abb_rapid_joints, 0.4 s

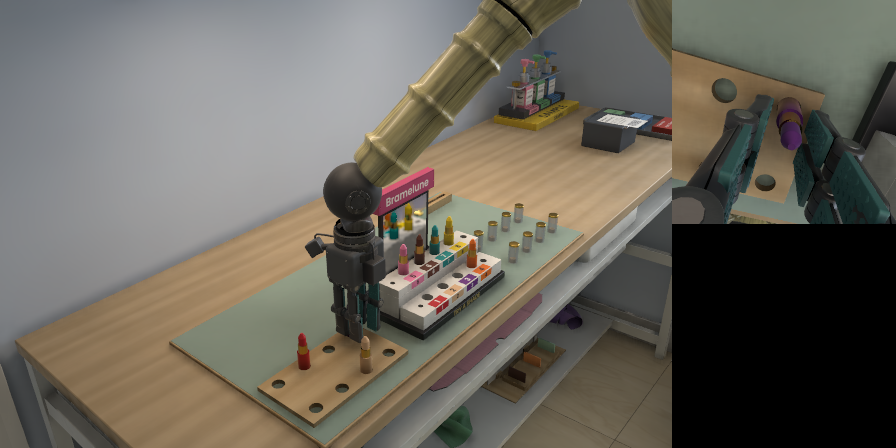R joints 137 3 35 105 -37 -45 53, 679 41 907, 0 0 -100, 0 -100 0, 30. Torso joints 555. Base. Camera 82 685 1519, 63 -64 -44, -73 -68 -5
MoveAbsJ [136.7,3.5,34.5,105.4,-37.0,-44.6,53.2], vmax, fine, tool0;
g_MoveTo 29.7;
Set_torso [554.8];
Set_base [0.0,0.0,0.0];

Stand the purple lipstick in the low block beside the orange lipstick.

g_MoveTo 0.0;
